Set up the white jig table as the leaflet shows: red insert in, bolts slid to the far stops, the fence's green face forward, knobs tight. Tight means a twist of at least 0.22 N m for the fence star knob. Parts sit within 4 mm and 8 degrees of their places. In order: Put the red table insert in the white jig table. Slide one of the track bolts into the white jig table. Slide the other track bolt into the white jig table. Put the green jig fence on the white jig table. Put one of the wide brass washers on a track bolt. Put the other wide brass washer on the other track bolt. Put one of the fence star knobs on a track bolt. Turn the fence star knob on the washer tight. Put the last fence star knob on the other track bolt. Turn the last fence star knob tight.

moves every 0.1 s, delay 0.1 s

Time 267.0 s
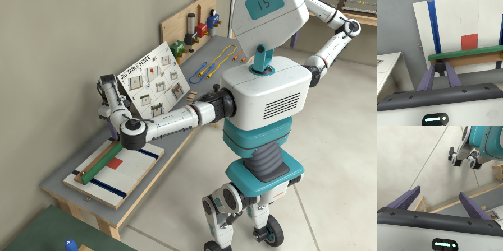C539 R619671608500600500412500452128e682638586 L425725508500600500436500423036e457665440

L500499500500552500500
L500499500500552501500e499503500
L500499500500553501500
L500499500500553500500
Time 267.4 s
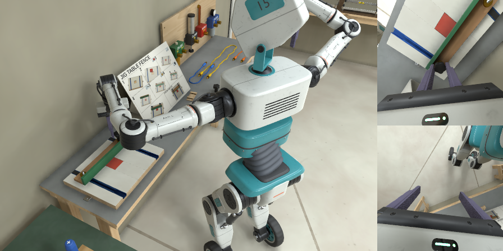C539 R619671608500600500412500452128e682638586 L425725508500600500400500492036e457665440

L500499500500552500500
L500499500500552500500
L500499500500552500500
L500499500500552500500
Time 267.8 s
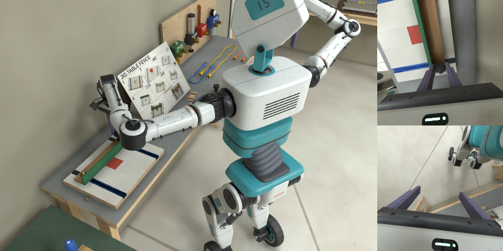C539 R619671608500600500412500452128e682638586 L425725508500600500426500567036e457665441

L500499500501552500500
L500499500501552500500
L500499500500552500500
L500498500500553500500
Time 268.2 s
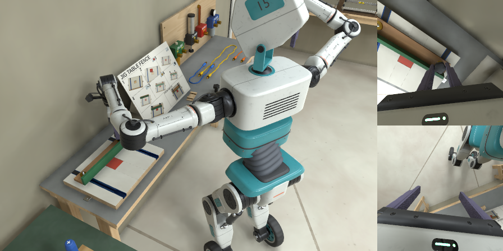C539 R619671608500600500412500452128e682638586 L425725508500600500496500600036e457665440

L500498500500553500500e499502500
L500498500500552500500
L500498500500548500500
L500498500500530500500
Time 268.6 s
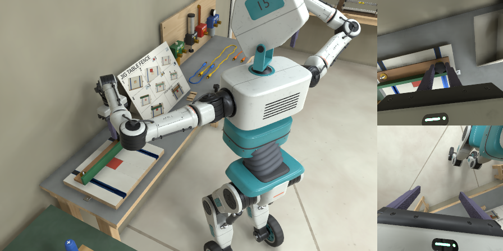C539 R619671608500600500412500452128e682638586 L425725508500600500569500572036e457665441

hold
hold
hold
L500498500500500500510
hold
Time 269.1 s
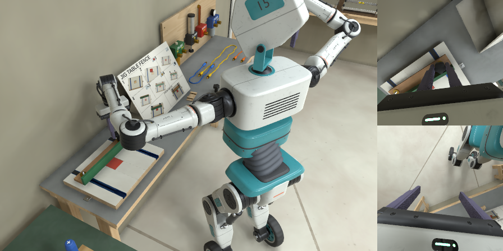C539 R619671608500600500412500452128e682638586 L424725508500600500581500559036e457665441

hold
hold
L501501500500488500500
L501501500500467500500
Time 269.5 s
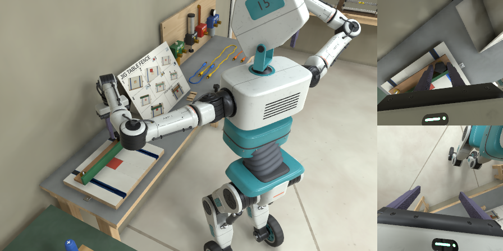C539 R619671608500600500412500452128e682638586 L424724508500600500579500561046e457665440

L500500499500453500500
L500500499500448500500
L500500500500447500500
L500499500500448500500e499503500
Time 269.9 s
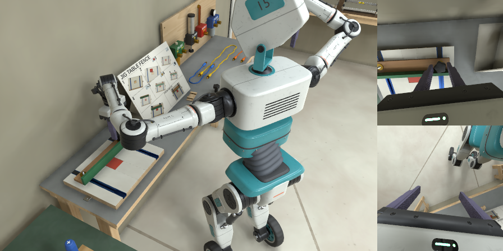C539 R619671608500600500412500452128e682638586 L425724508500600500520500598046e457664440

L500499500500448500500
L500500500500448500500
L501500500499448500500
L500500500500448500500
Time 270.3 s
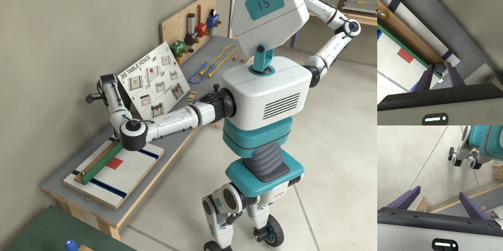C539 R619671608500600500412500452128e682638586 L425724508500600500443500582046e457665440

L500500500500448500500
L500500499500447499500
L500500500500447499500
L500500500500448500500
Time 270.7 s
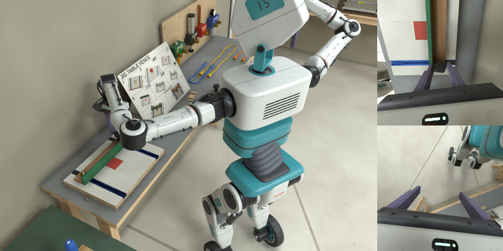C539 R619671608500600500412500452128e682638586 L425724507500600500401500515046e457665440

L500499500500448500500
L500499500500448500500
L500500500500448500500e498503501
L500500500500448500500
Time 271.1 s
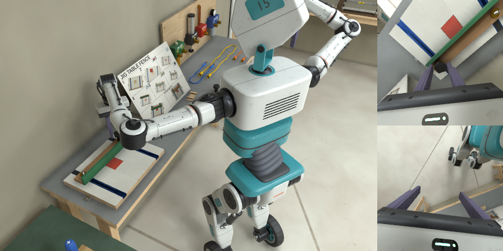C539 R619671608500600500412500452128e682638586 L425724507500600500421500439046e457665440

L501500500500448500500
L501500500500448499500
L500500500500448499500
L500500500500448500500
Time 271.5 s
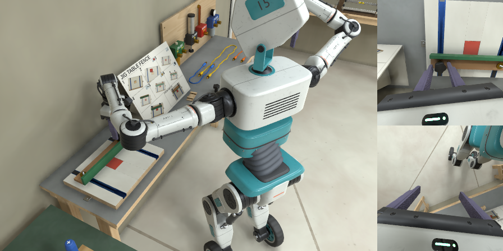C539 R619671608500600500412500452128e682638586 L425724508500600500489500401046e457665440

L500499500500448500500
L500499500500448500500
L500500500500447500500
L500500500500448500500
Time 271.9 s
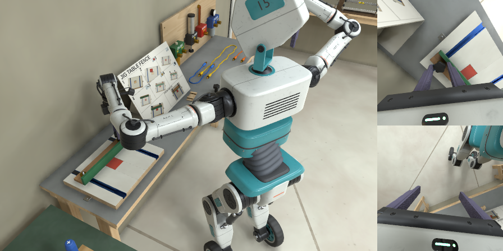C539 R619671608500600500412500452128e682638586 L425724508500600500564500423046e457664440

L500500500500448500500e500503498
L500500500500448500500
L500500500500460500500
L500500499500481500500
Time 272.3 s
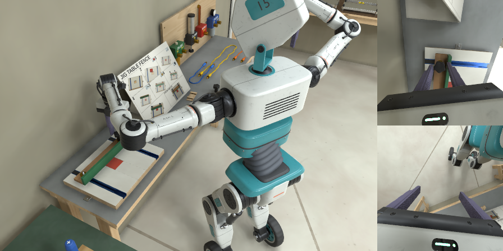C539 R619671608500600500412500452128e682638586 L425724508500600500600500491046e457665440

hold
hold
L500500501500500500494
hold
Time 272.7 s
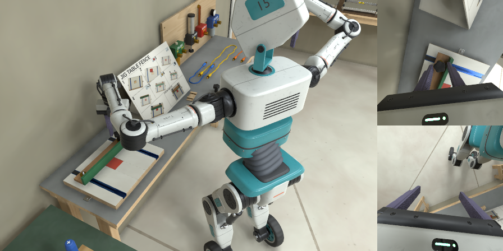C539 R619671608500600500412500452128e682638586 L425724507500600500600500500046e457665440

L500500500500500500494
hold
L500500500500501500494
hold
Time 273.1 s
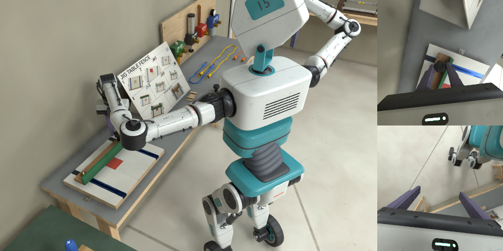C539 R619671608500600500412500452128e682638586 L425723507500600500600500500040e457665440

L500500500500500500494
L500500500500500500494
hold
L500500500500500500494
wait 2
L500500500500522500500
L500500500500545500500
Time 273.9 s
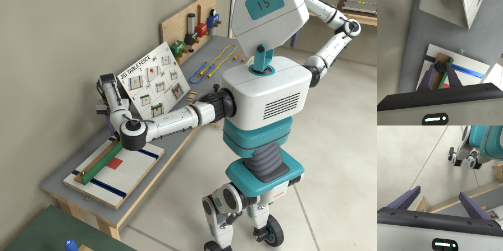C539 R619671608500600500412500452128e682638586 L425723507500600500600500495036e457665440

L501500500500553500500
L501501500500553500500
L500501500500553500500
L500501500500554499500
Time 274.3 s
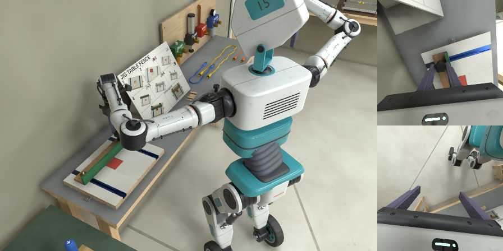C539 R619671608500600500412500452128e682638586 L425723507499600500566500425036e457664440

L500501500500554499500
L501501500500553500500
L501501500500553500500
L500501500500554500500e498504501
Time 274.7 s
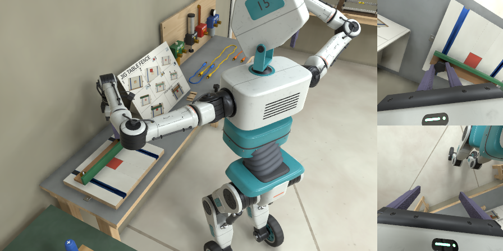C539 R619671608500600500412500452128e682638586 L425723508500600500489500401036e457664440

L500501500500554500500
L500501500500553500500
L500501500500553500500
L500501499500554500500
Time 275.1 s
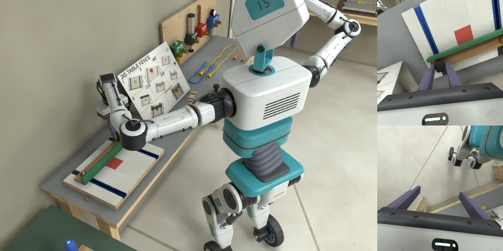C539 R619671608500600500412500452128e682638586 L425723508500600500420500440036e457665441

L500502499500554500500
L500502499500553500500
L500502499500553500500
L499502499500554500500
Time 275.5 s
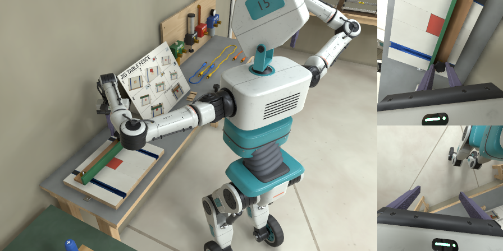C539 R619671608500600500412500452128e682638586 L425723508500600500402500518036e457665440

L499502499500554500500
L499502499500553500500
L499502500500554500500
L499502500500554500500
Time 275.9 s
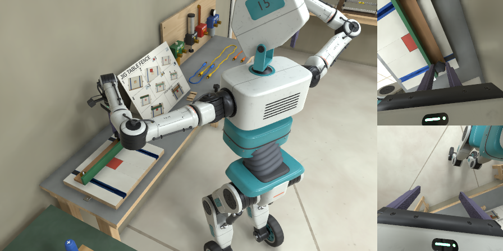C539 R619671608500600500412500452128e682638586 L425723508500600500446500584036e457665440

L499502500500554500500e499503500
L499502500500550500500
L499502500500531500500
L499502500500512500500
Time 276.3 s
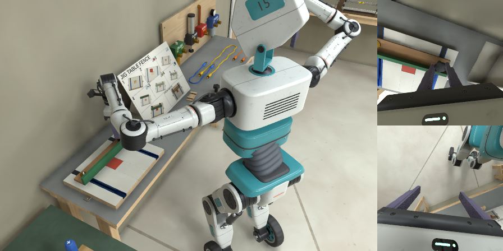C539 R619671608500600500412500452128e682638586 L425723508500600500517500598036e457665440

hold
hold
L499502500500513500500
L499502500500523500500
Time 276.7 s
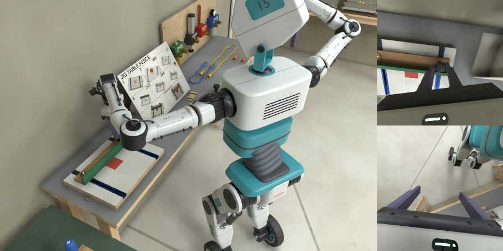C539 R619671608500600500412500452128e682638586 L425724508500600500525500597036e457665440

L500502500500517500500
L500502500500507500500
L500502500500502500504
hold
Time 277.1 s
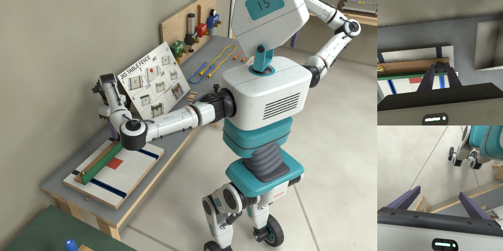C539 R619671608500600500412500452128e682638586 L425724508500600500543500590034e457665440

hold
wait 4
L500502500500513500500
L500502500500524500500
L500502500500518500500
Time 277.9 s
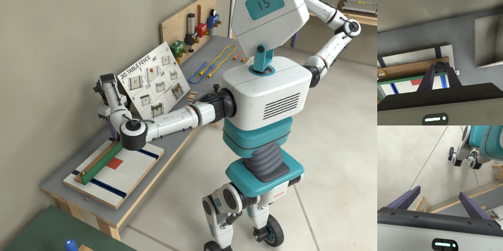C539 R619671608500600500412500452128e682638586 L425724508500600500558500581035e457665440

hold
hold
L500500500500500500500
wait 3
L500500500500500500512
hold
hold
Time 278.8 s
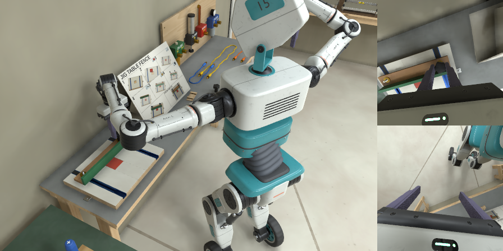C539 R619671608500600500412500452128e682638586 L425724508500600500561500579035e457665440

hold
hold
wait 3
L503488501500500500515
L508478504500498500500
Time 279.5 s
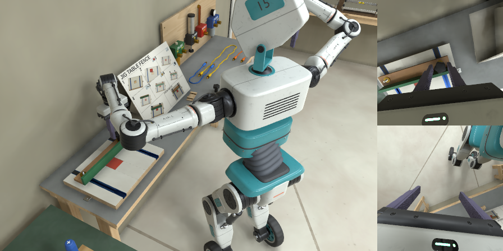C539 R619671608500600500412500452128e682638586 L425723508500600500561500579047e457665441

L522483513500489500500
L537492522499480500500
L543497526499476500500
L545500527500474499500
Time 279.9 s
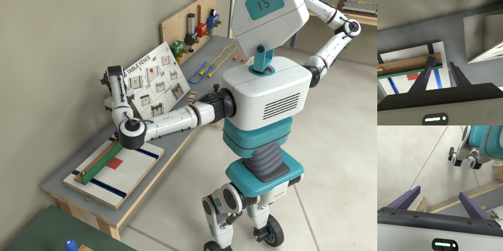C539 R619671608500600500412500452128e682638586 L437717515499600500543501590062e454666445

L544500529500473499500
L542500532500473499500
L540500535501472499500
L538501537500472499500
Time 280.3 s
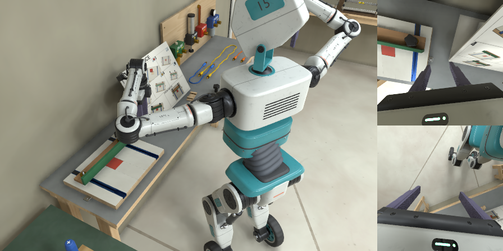C539 R619671608500600500412500452128e682638586 L456716529500600500504500600062e448671460

L535500540500471499500e490508553
L533500541500470500500e494504554
L533500541500470500500e498498553
L533501541500471499500e501489549
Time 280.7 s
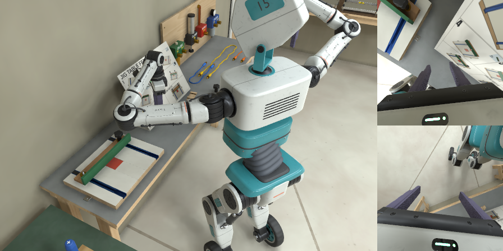C539 R619671608500600500412500452128e682638586 L471717547500600499460500592062e445673484

L533500541501471499500e505484548
L534499541501471500500e510485547
L535500540501471500500e513491548
L536501538501471500500e517494547
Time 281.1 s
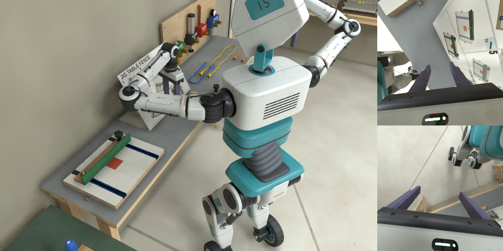C539 R619671608500600500412500452128e682638586 L486716565500600499424500565062e449667506

L537500537501471500500
L538499537501471500500
L538500536501472499500
L538501536501472499500
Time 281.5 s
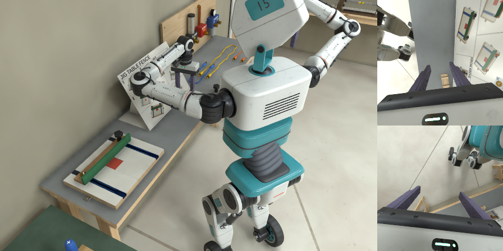C539 R619671608500600500412500452128e682638586 L503716582500600499403500526062e459665527

L538500537501472500500
L538500537501472500500
L538500537501472500500
L538500537501472500500e541492529
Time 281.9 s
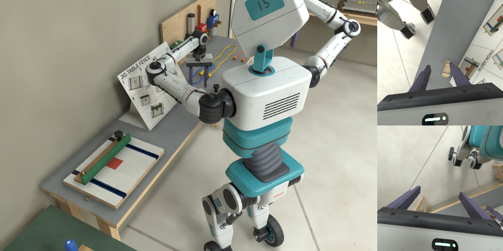C539 R619671608500600500412500452128e682638586 L519717599500600499402500483062e476664544

L538500537501472500500
L537501536501472500500
L534505534501474500500
L529511529501478500500
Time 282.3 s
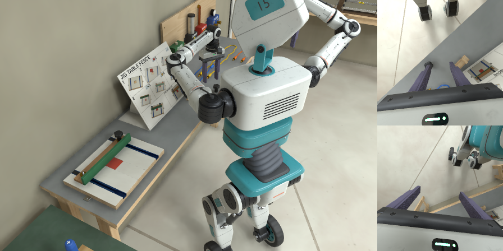C539 R619671608500600500412500452128e682638586 L536717615500600499418499443062e498662555

L517520518502487500500
L505524507502495499500
L499516501501499499500
hold
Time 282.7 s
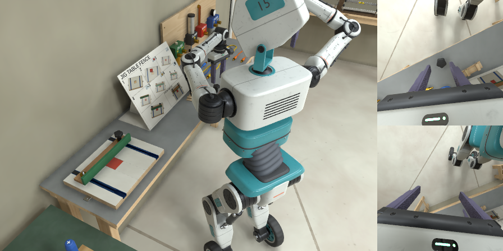C539 R619671608500600500412500452128e682638586 L542725621500600500429500430062e504666557

hold
hold
L499508499500500500488
L498516497
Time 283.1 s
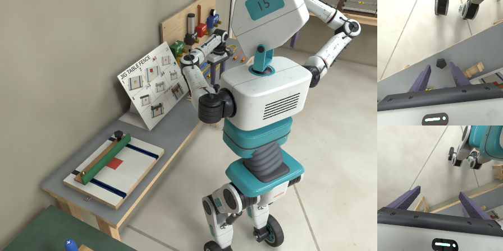C539 R619671608500600500412500452128e682638586 L542726621500600500429500430062e504667557

L498519498
L499516499e496505499
L500509500
L500502501
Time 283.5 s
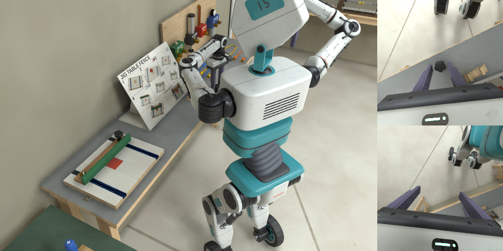C539 R619671608500600500412500452128e682638586 L542734620500600500429500430050e502669557

hold
L500500499501500500460
L500500499501500500460
L499500500500500500460
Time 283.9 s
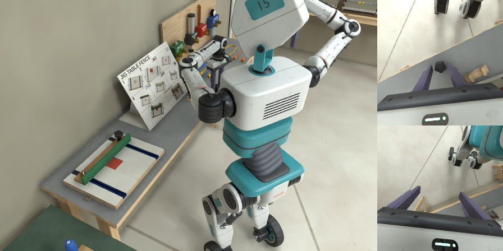C539 R619671608500600500412500452128e682638586 L542734620500600501429500430050e501669556

hold
L501500500500500500460
L500500500500500500490
L500500500500500500490
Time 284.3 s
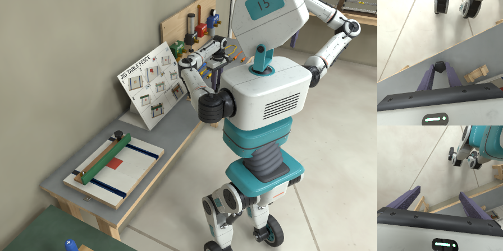C539 R619671608500600500412500452128e682638586 L542734620500600500429500430036e502669557

L500500500500500500490
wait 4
L500486500
L499470499500499500500
L496458495499497500500
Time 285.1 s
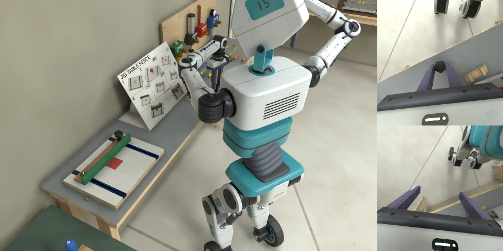C539 R619671608500600500412500452128e682638586 L542729620500600501429500430036e502666556

L490453489499494500500
L481460479500489500500
L473471469499483500500e460485482
L467485463499480500500
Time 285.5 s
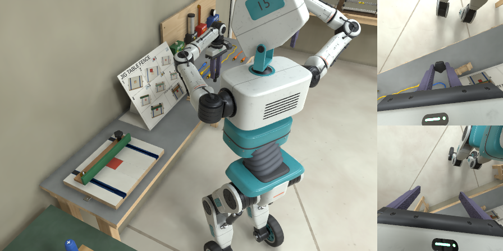C539 R619671608500600500412500452128e682638586 L536711613500600501439501421036e490658551

L464495461499478500500
L463500459498478499500e454494468
L463501459498478499500e457491464
L463501459499477500500e461496462
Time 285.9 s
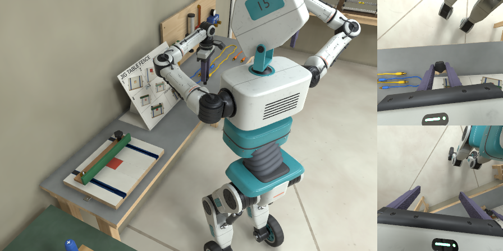C539 R619671608500600500412500452128e682638586 L520708596500600501468501405036e470656537

L464501459499477500500
L464501459498477500500
L463501459498477500500
L463501459499477500500
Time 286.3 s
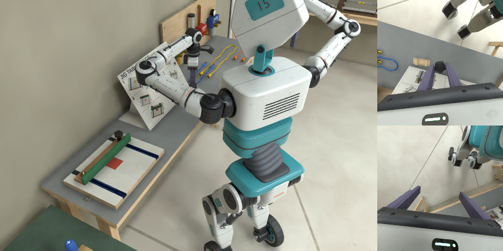C539 R619671608500600500412500452128e682638586 L504709577500600501503501400036e455657518

L463501459499478500500
L463500459499478500500
L464500459499477500500
L464500459499477500500
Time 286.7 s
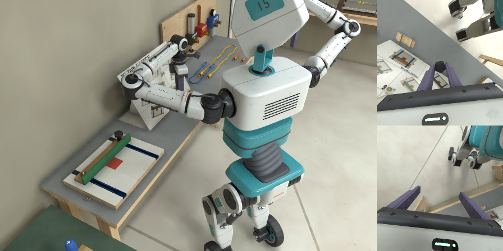C539 R619671608500600500412500452128e682638586 L488709559500600501537501407036e447660495

L463501460499478500500e494505445
L463501460499478500500e499504446
L464500459499477500500
L464500459499478500500
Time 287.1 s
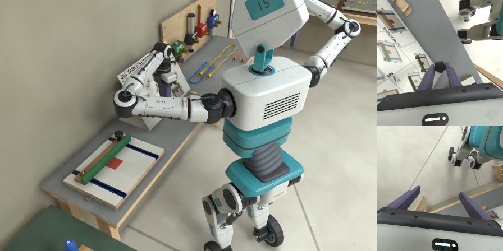C539 R619671608500600500412500452128e682638586 L472709541500600501567500425036e446663470

L463500460499478500500
L463500460499478500500
L464500460499478501500
L464500460500477501500
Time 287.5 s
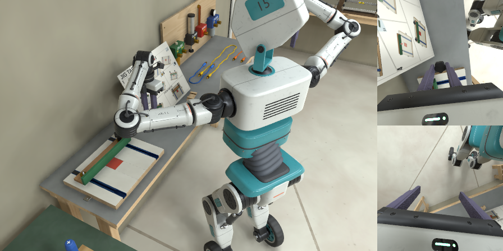C539 R619671608500600500412500452128e682638586 L456709522501600500588499453036e452667449

L464500460500477501500
L463500460499478500500
L463500460499478500500
L464500460499478501500
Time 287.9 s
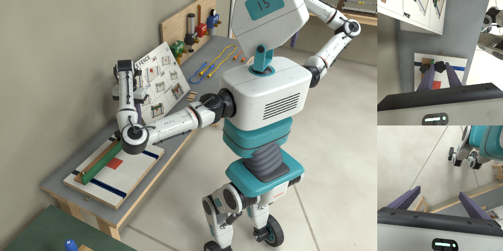C539 R619671608500600500412500452128e682638586 L440709504501600501599499486036e460670436

Re500500500 L464500460499478501500e514496481
Re500500500 L463500460499478501500e514489483
L463500461500478501500e513485486
L464500461500478501500e511481490
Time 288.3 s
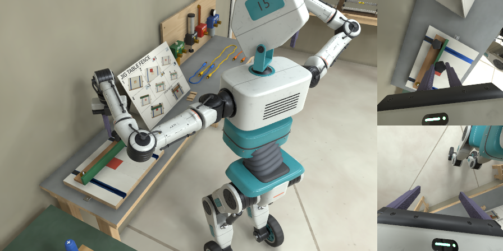C539 R619671608500600500412500452128e682638586 L424709486501600500598499521036e466666429

L463500460500478501500e508479494
L463499461499478501500e505481498
L463501462499478501500
L466509464500480501500
